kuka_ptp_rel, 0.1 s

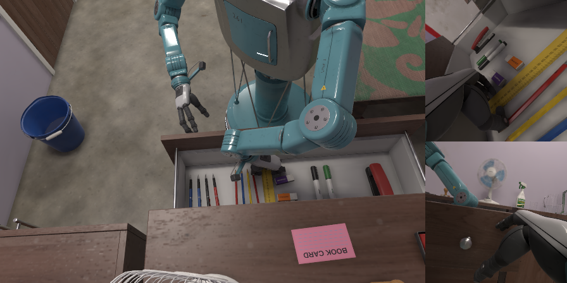R joints 28 35 -53 114 -152 16 -141, 447 18 110, 7 74 -67, 81 35 47, 96, tips 15 -12 123, 21 102 125, 4 107 125. L joints 93 33 -123 95 -94 85 19, 411 277 -2, 1 -1 -100, 69 -73 2, 18, tips 16 -23 108, 17 -67 108, 6 -44 70. Torso joints 155. Camera 748 478 930, -29 -40 -87, -68 72 -11

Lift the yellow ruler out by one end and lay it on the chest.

R: PTP_REL {A1 0.05, A2 -0.04, A3 -0.04, A4 -0.08, A5 0.02, A6 -0.01, A7 0.00}
L: PTP_REL {A1 1.11, A2 0.71, A3 0.40, A4 1.37, A5 0.71, A6 1.06, A7 0.31}
L: GRIP(2.6)
L: SET_index({index_x 0.8, index_y 1.3, index_z -0.7})
L: SET_middle({middle_x 0.0, middle_y 0.0, middle_z -1.3})
